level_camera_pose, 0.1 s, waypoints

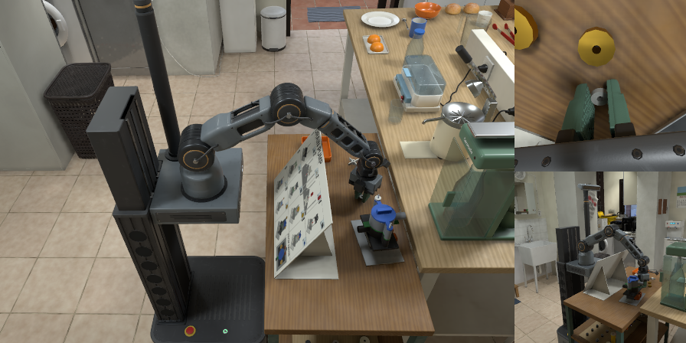R 329 1065 988, 1 100 0, 75 -1 -66, 18. Base. Camera 1964, -3 69 73, 100 4 0
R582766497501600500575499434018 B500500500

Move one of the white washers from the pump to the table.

R582768497501600500575499434000
